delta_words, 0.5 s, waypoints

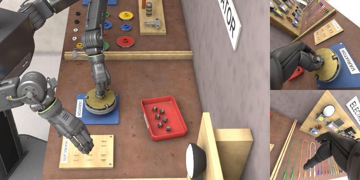R -156 893 712, 0 100 0, 92 0 -39, 81, tips 13 -10 103, 18 89 104, 3 90 105, -11 90 102, -24 88 86. L -129 1124 1149, -1 100 3, -34 -3 94, 16, tips 13 -19 105, 13 -59 105, 5 -36 62, -8 -33 56, -18 -33 50. Base. Camera 1235, 1 70 71, 100 -1 0

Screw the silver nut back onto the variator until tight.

R right 1 tipaway 0 L right 4 up 3 near 2 tipnear 1 ccw 71 tipright 2 open 1t500500500i500500500m500500500r500500500l500500500
